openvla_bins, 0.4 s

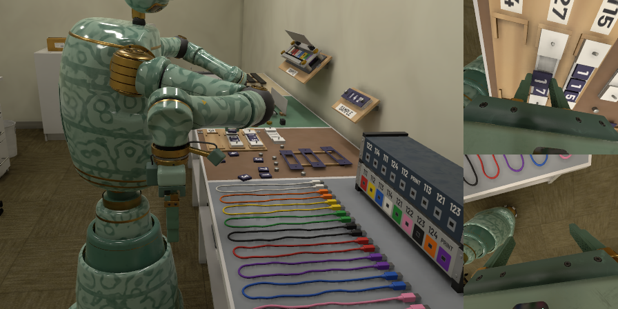R -114 124 810, -3 94 34, 15 34 -93, 110. L 2 -108 1746, -6 95 29, 99 2 13, 35. Base. Camera 557, 3 -94 -34

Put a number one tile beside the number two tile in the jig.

128 128 128 128 128 128 255 131 131 146 129 123 128 63 128 128 128
